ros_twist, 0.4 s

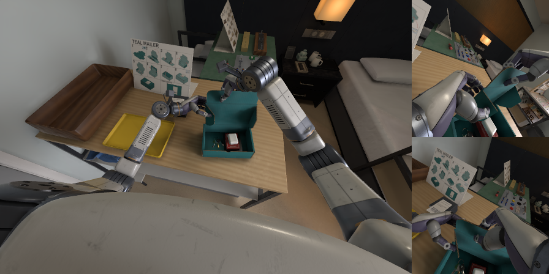R 579 37 1136, -5 34 -94, 99 17 1, 0, tips 16 38 124, 21 49 125, 7 49 125, -12 49 122, -27 49 109. L 565 82 1070, -6 -95 -31, -100 6 0, 43, tips 14 -15 124, 21 -72 125, 4 -74 125, -13 -70 122, -28 -73 109. Base. Head 11 57. Camera 117 14 1542, 53 11 -84, 20 -98 0

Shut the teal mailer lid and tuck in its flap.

right_twist: {linear: {x: 0.000, y: 0.000, z: 0.000}, angular: {x: 0.00, y: 0.00, z: 0.00}}
right_gripper: {position: 0.000}
right_thumb: {thumb_x: 0.000, thumb_y: 0.000, thumb_z: 0.000}
right_index: {index_x: 0.000, index_y: 0.000, index_z: 0.000}
right_middle: {middle_x: 0.000, middle_y: -0.004, middle_z: -0.003}
right_ring: {ring_x: 0.000, ring_y: 0.000, ring_z: 0.000}
right_little: {little_x: 0.004, little_y: -0.001, little_z: -0.001}
left_twist: {linear: {x: 0.008, y: -0.002, z: -0.001}, angular: {x: -0.26, y: -0.01, z: 0.43}}
left_gripper: {position: 0.021}
left_thumb: {thumb_x: -0.001, thumb_y: -0.009, thumb_z: 0.000}
left_index: {index_x: 0.000, index_y: 0.007, index_z: 0.000}
left_middle: {middle_x: 0.000, middle_y: 0.008, middle_z: 0.001}
left_ring: {ring_x: 0.000, ring_y: 0.010, ring_z: 0.000}
left_little: {little_x: 0.000, little_y: 0.007, little_z: 0.000}
cmd_vel: {linear: {x: 0.000, y: 0.000}, angular: {z: 0.000}}
head: {pan: 0.00, tilt: 0.00}
